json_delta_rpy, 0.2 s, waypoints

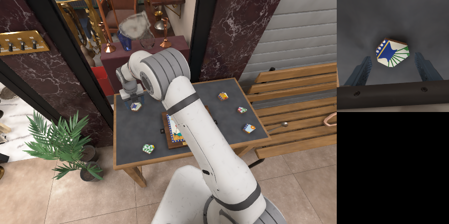R 365 574 42, 0 0 -100, 78 -63 0, 75. Base. Head 26 57. Camera -13 182 739, 49 24 -84, 44 -90 0

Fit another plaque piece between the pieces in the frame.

{"arm": {"position": {"x": 0.5, "y": 1.4, "z": -1.3}, "rotation": {"roll": 0.2, "pitch": 0.0, "yaw": 0.2}}, "base": {"forward": 0.1, "left": 0.0, "turn_left": 0.0}, "head": {"pan": -0.2, "tilt": 0.0}}
